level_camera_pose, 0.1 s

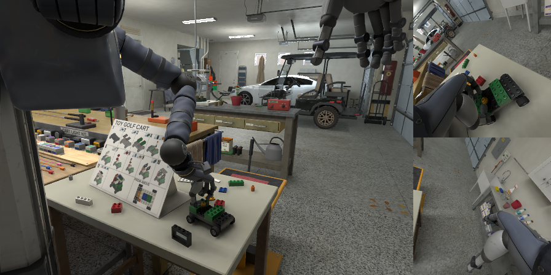R 218 -27 400, 0 100 0, 92 0 40, 96, tips 15 -12 123, 21 106 124, 4 106 125, -13 107 122, -28 104 102. L -7 395 690, 0 100 0, -65 0 -76, 14, tips 17 -26 106, 17 -67 108, 7 -43 74, -10 -40 66, -21 -39 59. Base. Camera 458, 0 25 97, 100 -1 0
R554493350500600500592500540096t500500500i500500500m500500500r500500500l500500500 L498599423500600500435500424014t500500500i500500500m500500500r500500500l500500500 B500500500

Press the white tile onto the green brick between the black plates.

L500594425500600500435500424014
